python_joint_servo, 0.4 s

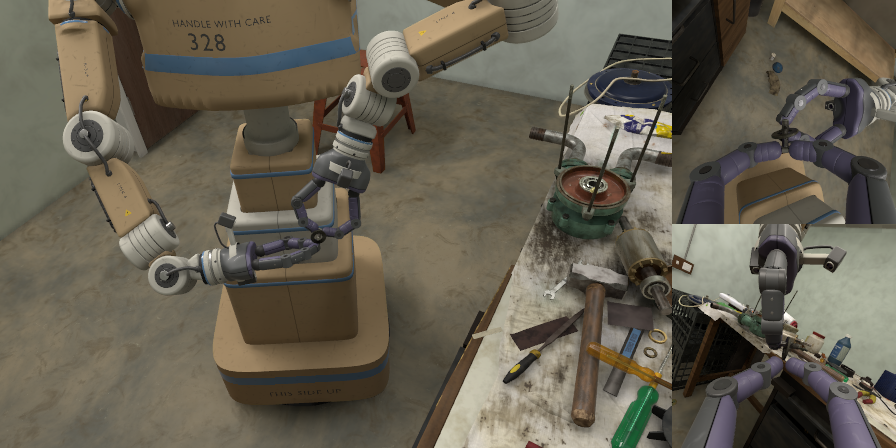R joints 53 0 -89 34 -2 64 115, 414 107 104, -11 99 9, 91 7 40, 2, tips 0 -9 146, 0 9 147. L joints 98 38 -113 126 -42 -28 -105, 397 122 113, 39 -41 -82, -11 -91 40, 5, tips 0 13 130, 0 -10 130. Torso joints 430. Camera 1045 195 738, -73 -5 -68, 1 100 -8
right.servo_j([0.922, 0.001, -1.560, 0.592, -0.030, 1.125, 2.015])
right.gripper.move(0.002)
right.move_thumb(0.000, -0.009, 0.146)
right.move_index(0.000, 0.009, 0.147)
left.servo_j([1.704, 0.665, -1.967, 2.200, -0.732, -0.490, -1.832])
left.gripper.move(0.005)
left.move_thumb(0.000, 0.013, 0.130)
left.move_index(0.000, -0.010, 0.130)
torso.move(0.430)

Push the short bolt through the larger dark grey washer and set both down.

right.servo_j([0.914, 0.026, -1.564, 0.435, -0.040, 1.306, 1.996])
right.gripper.move(0.009)
right.move_thumb(0.000, -0.013, 0.146)
right.move_index(0.000, 0.013, 0.147)
left.servo_j([1.720, 0.736, -1.972, 2.232, -0.740, -0.475, -1.860])
left.gripper.move(0.000)
left.move_thumb(0.000, 0.010, 0.128)
left.move_index(0.000, -0.005, 0.128)
